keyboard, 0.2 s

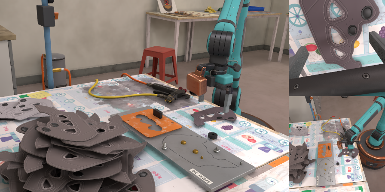R 269 416 1033, 0 100 0, 59 0 -81, 110. Base. Camera 464, 1 36 93, 100 -4 0

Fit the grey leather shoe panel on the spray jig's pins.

> f15 s1
